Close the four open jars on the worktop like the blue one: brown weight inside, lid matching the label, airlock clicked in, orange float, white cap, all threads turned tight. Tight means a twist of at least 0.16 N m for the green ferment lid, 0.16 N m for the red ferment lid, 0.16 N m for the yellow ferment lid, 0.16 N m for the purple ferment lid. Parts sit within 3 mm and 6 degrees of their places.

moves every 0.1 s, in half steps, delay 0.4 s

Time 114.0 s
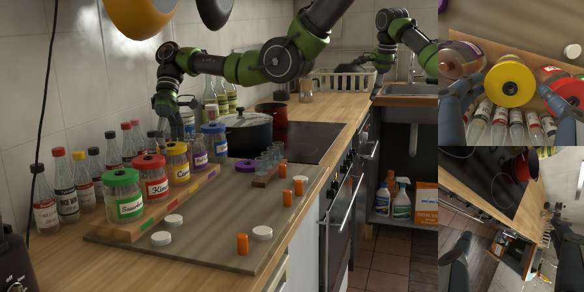C516 R623561629476565572479424562126t500425646i512574647m488574647e656546524 L460583529500600500473500404089t500554645i512447646m488448646e535526495

Lt500498501i500501501m500501501
Lt500490500i500507500m500507500
Lt500481499i500514500m500514500
Lt500475496i500520498m500519498
L502500499500508500500
L502504499502546499500i500520498m500520498
L503508501502590499500
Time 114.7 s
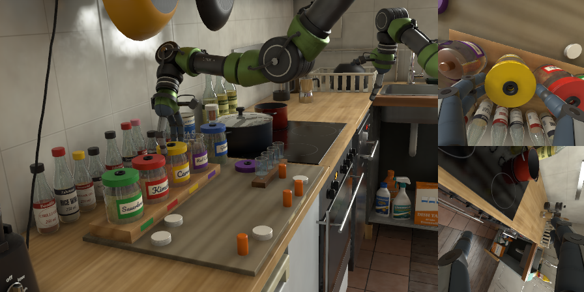C516 R623561629476565572479424562126t500425646i512574647m488574647e656546524 L460583529500600500473500404075t500546645i512453647m488454647e535526495

L503508501500626500500
L502506499500644500500
L502506499499652503500
L504506498501654502500
L504506498501654502500
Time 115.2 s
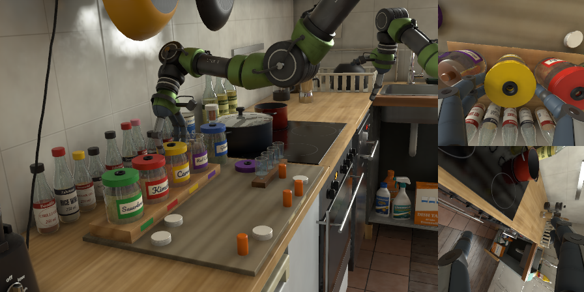C516 R623561629476565572479424562126t500425646i512574647m488574647e656546524 L460583529501600501434501424074t500545645i512453646m488454646e539531492

L504506498501646502500
L501504497502608504500
L501504497502564504500
hold
hold
